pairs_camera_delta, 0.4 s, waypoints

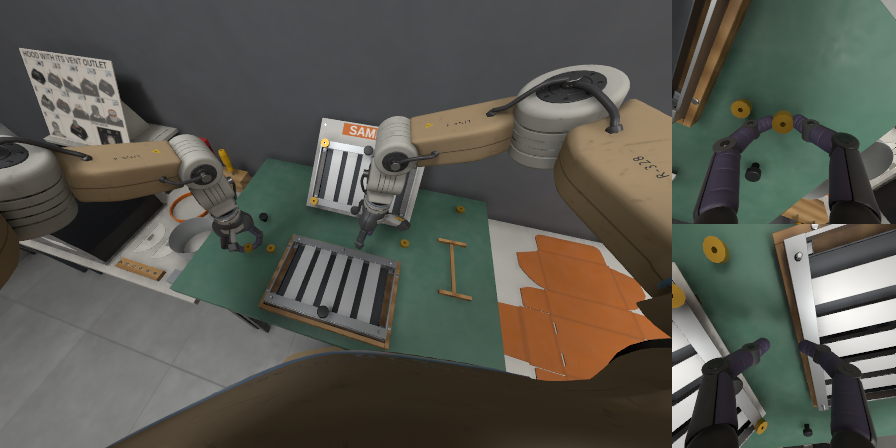R 84 38 632, -5 56 83, -56 67 -49, 33, tips 0 -25 146, 0 25 147. L -255 66 645, -1 58 81, -94 28 -21, 18, tips 0 17 145, 0 -18 146. Base. Camera 607, 0 -59 -81

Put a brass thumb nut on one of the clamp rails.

R: position x=+105 y=-26 z=+17 rotation rx=+4.2 ry=+13.7 rz=+25.2 grip=+1 thumb thumb_x=+0 thumb_y=+0 thumb_z=+0 index index_x=+0 index_y=+1 index_z=+0 | L: position x=+53 y=+48 z=-73 rotation rx=-0.2 ry=+14.3 rz=+19.8 grip=-14 thumb thumb_x=+0 thumb_y=-24 thumb_z=-13 index index_x=+0 index_y=+37 index_z=-21 | base forward=+0 left=+0 turn_left=+0.1
